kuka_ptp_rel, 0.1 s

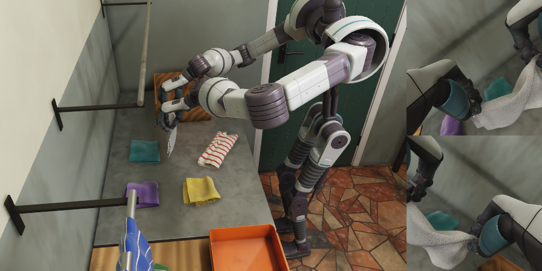R joints 44 37 -47 112 16 -73 48, 704 -114 996, 23 2 -97, 97 9 23, 1, tips 21 43 154, 29 65 155, 6 65 155. L joints 96 39 -112 110 27 -59 91, 703 62 998, 20 -2 -98, -97 12 -20, 0, tips 22 -46 154, 33 -63 155, 6 -62 153. Torso joints 566. Base. Camera 666 1351 1913, -7 -79 -60, -100 10 -1

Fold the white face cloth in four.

R: PTP_REL {A1 -0.08, A2 -0.32, A3 -0.01, A4 -0.53, A5 -0.59, A6 -0.08, A7 0.39}
R: GRIP(0.0)
L: PTP_REL {A1 -0.40, A2 -0.06, A3 0.11, A4 -0.29, A5 -0.53, A6 -0.57, A7 0.68}
